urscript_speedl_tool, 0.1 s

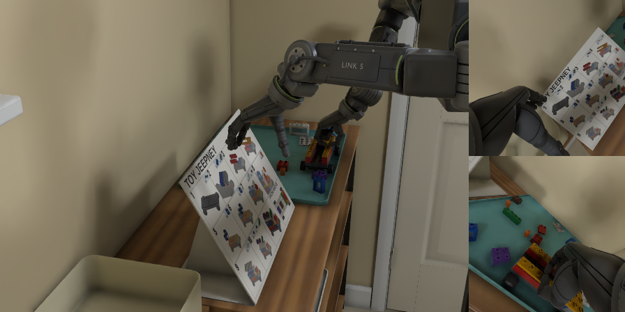R 265 718 1647, 0 100 0, -95 0 31, 0, tips 15 30 90, 16 47 91, 5 36 62, -8 33 55, -18 33 50. L 44 451 1037, 0 100 0, 88 0 -48, 81, tips 13 10 103, 18 -89 104, 3 -90 105, -11 -90 102, -24 -88 86. Base. Camera 1570, 0 41 91, 100 1 0

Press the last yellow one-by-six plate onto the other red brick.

speedl(in_tool([0.004, 0.001, 0.022, 0.01, 0.00, -0.04]), a=5) # right
rq_move(254) # right
set_thumb([0.001, 0.014, 0.008]) # right
set_index([0.002, 0.003, 0.009]) # right
set_middle([0.000, 0.000, 0.000]) # right
set_ring([0.000, 0.000, 0.000]) # right
set_little([0.000, 0.000, 0.000]) # right
speedl(in_tool([0.000, 0.000, 0.000, 0.00, 0.00, 0.00]), a=5) # left
rq_move(0) # left
set_thumb([0.000, 0.000, 0.000]) # left
set_index([0.000, 0.000, 0.000]) # left
set_middle([0.000, 0.000, 0.000]) # left
set_ring([0.000, 0.000, 0.000]) # left
set_little([0.000, 0.000, 0.000]) # left
set_base([0.000, 0.000, 0.00])
